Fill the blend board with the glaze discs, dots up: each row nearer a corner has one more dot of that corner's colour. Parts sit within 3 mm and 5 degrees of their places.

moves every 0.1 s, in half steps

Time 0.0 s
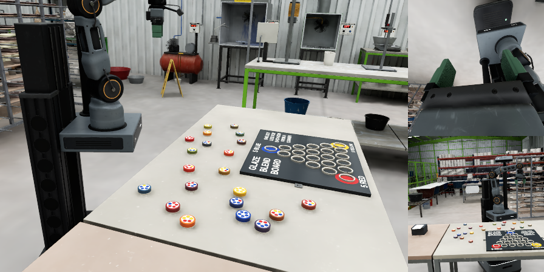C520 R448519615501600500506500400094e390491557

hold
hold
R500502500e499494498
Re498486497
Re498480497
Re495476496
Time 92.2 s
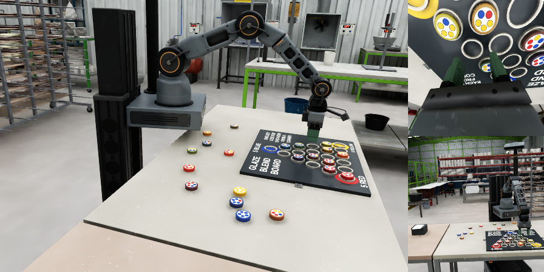C520 R607603531501600500469500405052e540503546

R412500573
R413500572
R413500572
R413500572
R412500570
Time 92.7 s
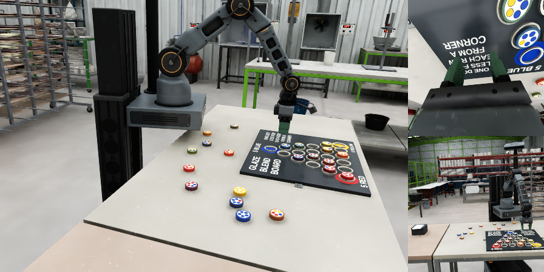C520 R582603552501600500469500405052e531488555

R412500570
R413500572
R413500572
R415498571
R415498571
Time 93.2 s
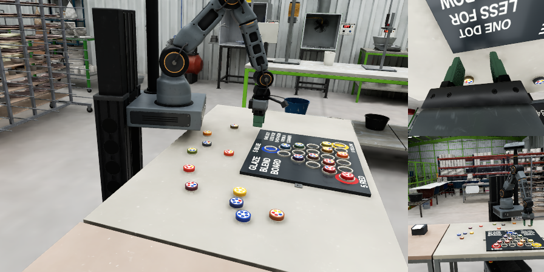C520 R559603571501600500469500405052e522479565

R413500572
R417504570
R422508564
R438514551
R453518538
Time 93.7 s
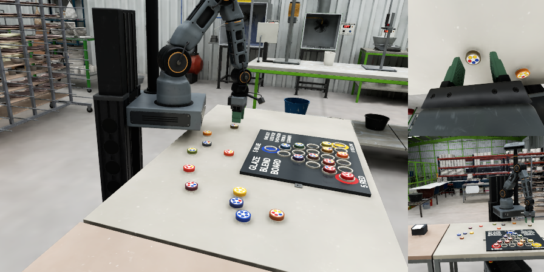C520 R540605587501600500469500405052e514475576

R477516523
R492512510
R498508501
hold
R500500500
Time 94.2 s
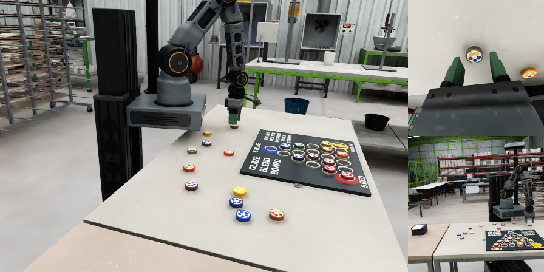C520 R538607589500600500469500405052e515476579

hold
R501502502
R501516502
R502528503498500501491
R502530503
R501522502500500500500
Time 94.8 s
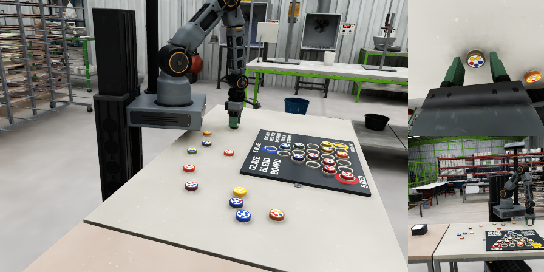C520 R538612590500600500469499405052e519480581

hold
R500504500
hold
R500500500500500500483
hold
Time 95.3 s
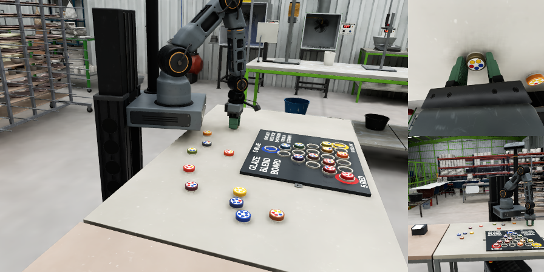C520 R538613590500600500469500405037e520481582

hold
hold
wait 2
R501484497
R506468494
R520458479
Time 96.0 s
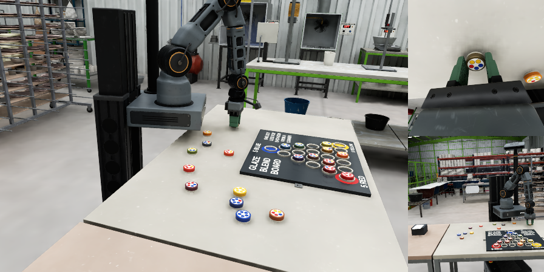C520 R539610589500600500469500405036e518479580

R537456461
R557462441
R570470425
R579482416
R582490414
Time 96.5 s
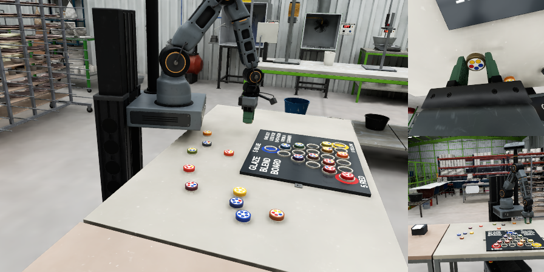C520 R553601573500600500469500405036e517475567

R580498415
R582500414
R582502414
R580502415
R580502415
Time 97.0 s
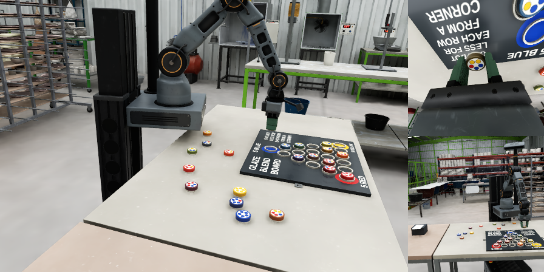C520 R574601551500600500469500405036e526482555

R582502414
R580502415
R580502415
R579504416
R575508421
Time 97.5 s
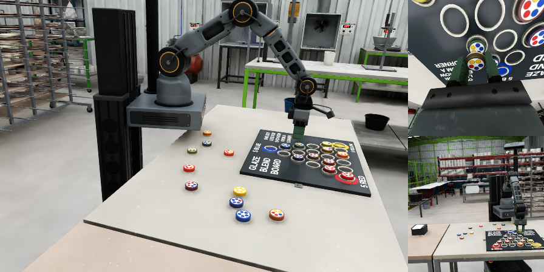C520 R595601529499600500469500405036e534495544

R560512438
R542512458
R523512477
R511510491
R503506498
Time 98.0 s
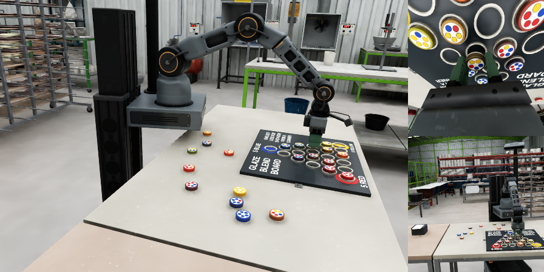C520 R605604518500600500469499405036e539505539

hold
hold
R500510500
R499520498
R499524498
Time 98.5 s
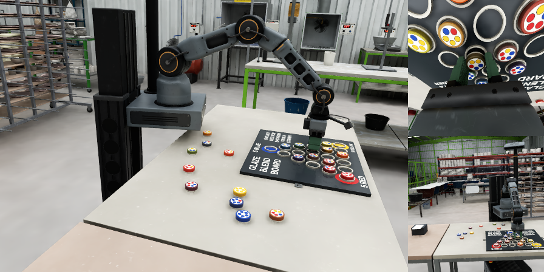C520 R605607518500600500469499405036e540507539

R499520498
R500516500
R500510500500500500510
R500504500500500500507
hold
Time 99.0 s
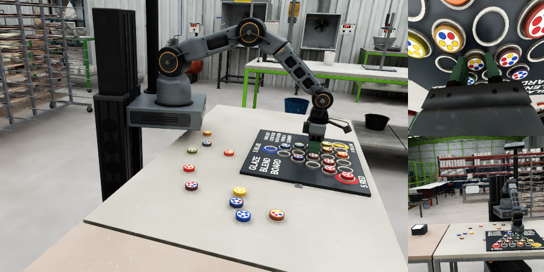C520 R605610518500600499469499405036e541509539

hold
R500500500
hold
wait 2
R497484499500498500509
R493468500
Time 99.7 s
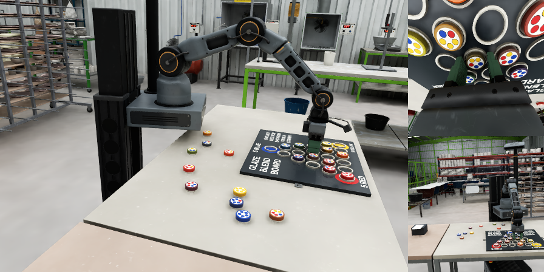C520 R604608518500600499470499405043e540508539

R477460498501492497500
R457464497499484496500
R436476494498474494500
R419490494499468491500
R410498495499464491500
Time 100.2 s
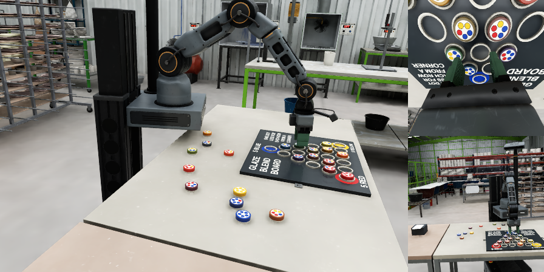C520 R589602517506600499489500401052e532494538

R407498494499464491500
R408498496499464491500
R407500494502464492500
R407500494502464492500
R407500494502464492500
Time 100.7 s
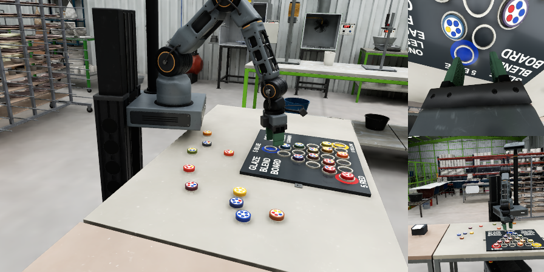C520 R565602516514599503522500402052e520482536

R408498496502464492500
R408498496504462492500
R408500496504462492500
R410502498504464492500
R410504498504464492500
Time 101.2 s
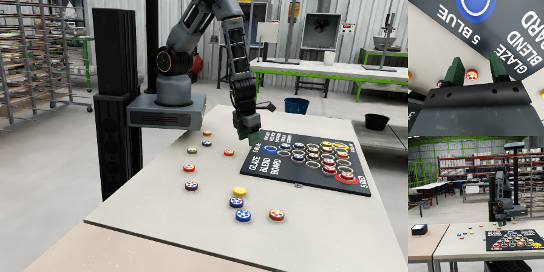C520 R541602515520597512551500414052e508476531

R415508499504466492500
R432514499504472495500
R452518501503480498500
R474518501502488499500
R487514499500494500500
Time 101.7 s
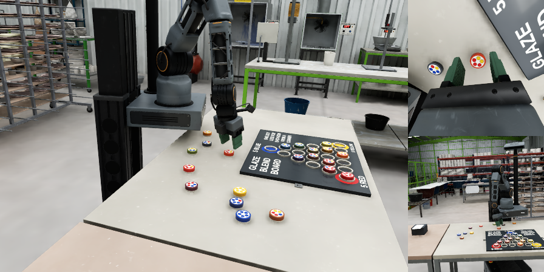C520 R528605514521596519566500425052e502476524

R497508499
hold
hold
hold
R502516499
R503532498500500500491
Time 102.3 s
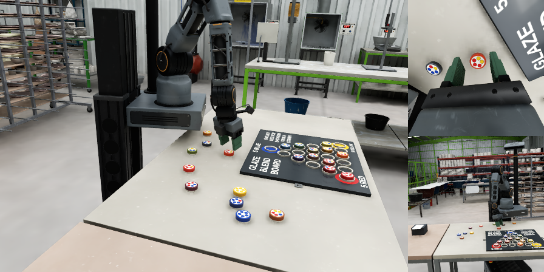C520 R528607514521596518567500426052e503478522

R502532499
R500522500
R500512500
R500504500
hold
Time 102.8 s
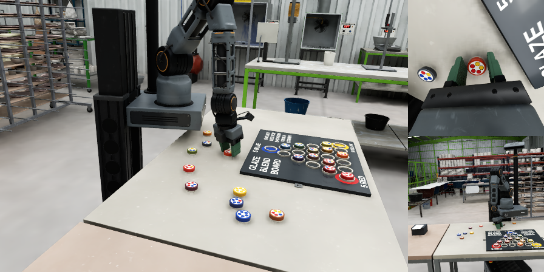C520 R528612514521596518567500426043e506482519

R500498500500500500483
R500500500
hold
hold
hold
hold
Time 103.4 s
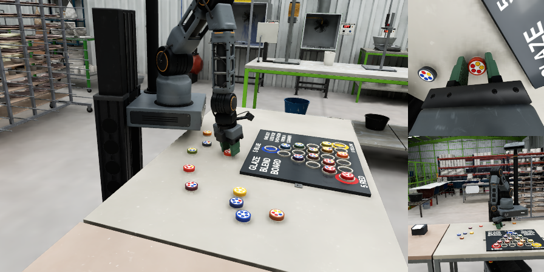C520 R528612514521596518567500426036e506482519

R504484499
R509468499500502500500
R526458495500508500500
R548458492500514500500
R577462485500522500500
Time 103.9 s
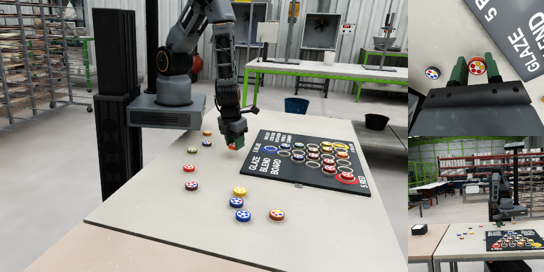C520 R533605513521596517563500422036e504477525

R593470481500528500500
R604480479500532500500
R607490480500534500500
R607498480501534497500
R607500480501534497500
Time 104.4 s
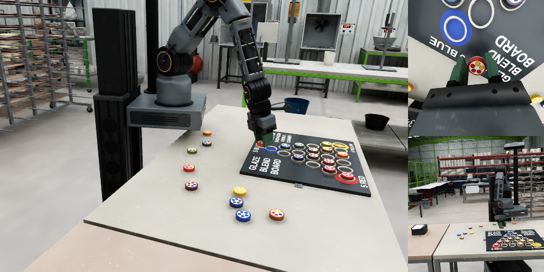C520 R559600508525596511540500408036e513480529

R607500480499534498500
R607500480500532500500
R605500481500532500500
R604500479502534499500
R605500481501534497500
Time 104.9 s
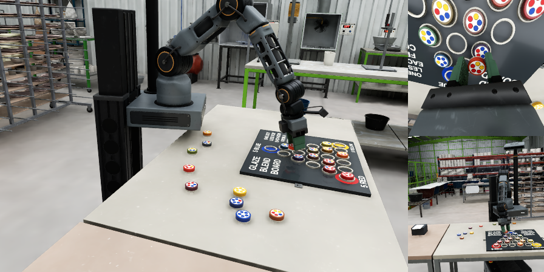C520 R587600503527596503512500401036e524489530

R607500480499534498500
R604500479499532498500
R604502479500532500500
R602504480500532500500
R596508482500530500500
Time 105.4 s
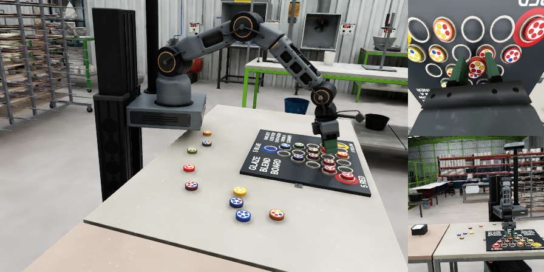C520 R614600498526596495483500402036e536507530

R577510485501524497500
R553512489501518497500
R529512493
R512510497500504500500
hold
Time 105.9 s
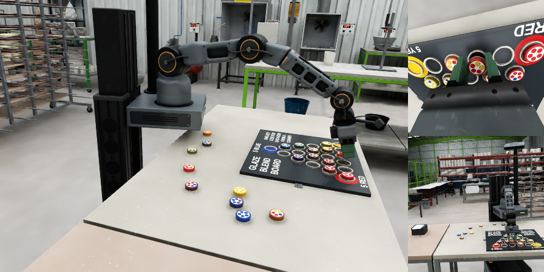C520 R627603495526596492469500405036e542522530

hold
hold
R500508500
R502518499
R502522499
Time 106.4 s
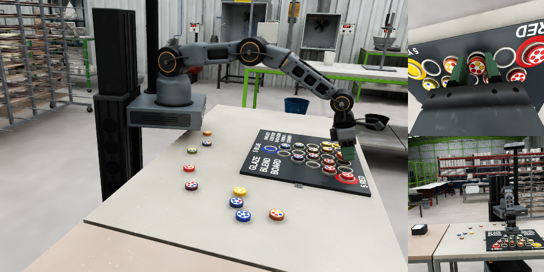C520 R627606495526596492469500405036e542524530

R500520500
R500516500
R500510500500500500510
R500506500500500500507
hold
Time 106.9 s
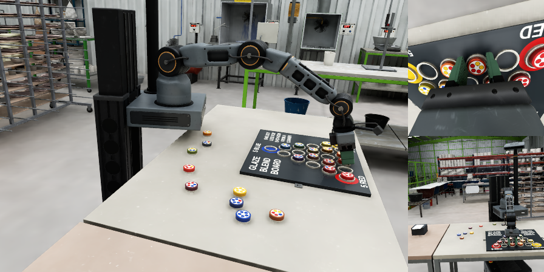C520 R627609495526596492469500405044e543527530

hold
hold
hold
hold
hold
R498484497500500500509
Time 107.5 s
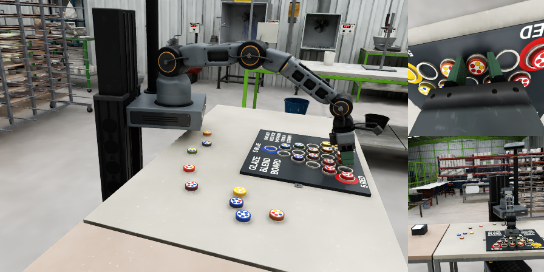C520 R627609495526596492469500405043e543527530

R493470493
R478462481501504502500
R460470469501506504500
R441482451501510504500
R422492437502512506500
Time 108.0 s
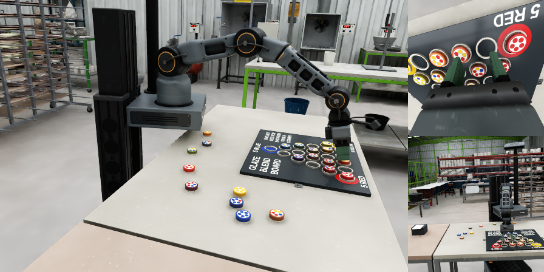C520 R617602487523597491464500407052e539517527

R413498431504512507500
R413500431504512507500
R415500429502514506500
R415500429502514506500
R412500429503514508500
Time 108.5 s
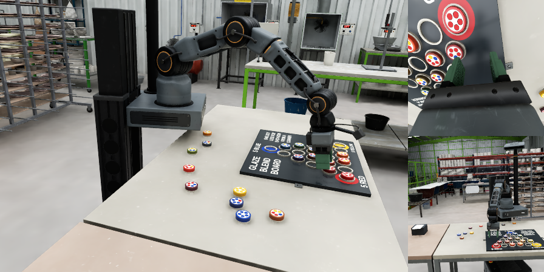C520 R594602469517598491453500412052e530508517

R412500429503512508500
R413502431504512507500
R415500429504514507500
R415500429504514507500
R415500429502512506500
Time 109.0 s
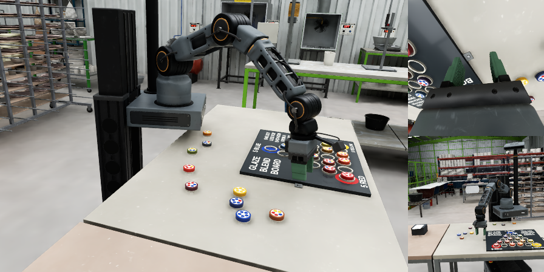C520 R571602450510599493443501418052e520507508

R413500431503512505500
R413500431504514507500
R413500431504514507500
R416502431504512507500
R416500431503512505500
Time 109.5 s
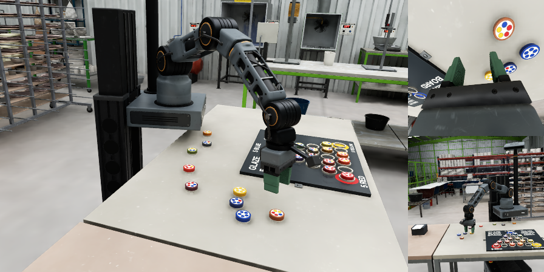C520 R549602432505600496434500425052e510510498

R415502429503514505500
R416506431503514505500
R422512437503512505500
R438516450503508505500
R455520465502506503500
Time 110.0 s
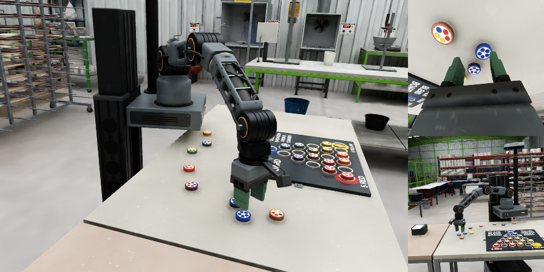C520 R529604416500600500427500432052e500521489

R476520482501504502500
R490518492
R499510498
hold
hold
R500512500
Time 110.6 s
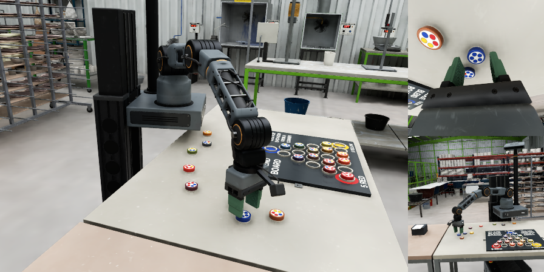C520 R527607415500600500426500433052e499526488

R500526500500500500491
R498528501
R500520500
R500510500
hold
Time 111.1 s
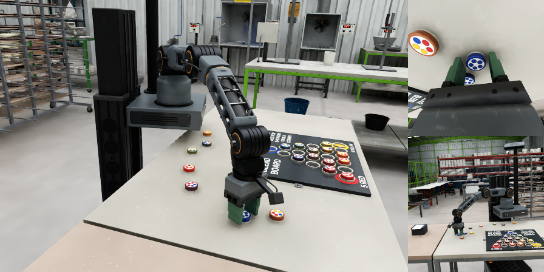C520 R527613415500600500426500433044e499530487

R500500500
R500500500500500500483
hold
hold
hold
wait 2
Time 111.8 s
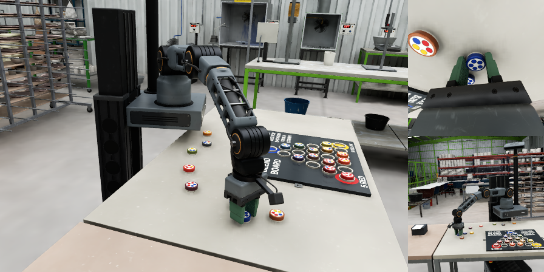C520 R527613414500600500426500433036e499530487

R501484502
R503468508
R511456527500496500500
R518456548500494500500
R527460573500490500500
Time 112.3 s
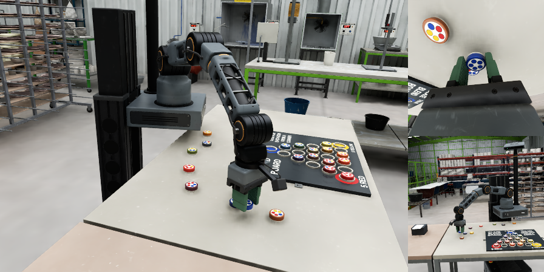C520 R528606418500600500427500432036e500518490

R532468592501488502500
R536480601501486502500
R537492605502486499500
R537498605502486499500
R535500604503486501500
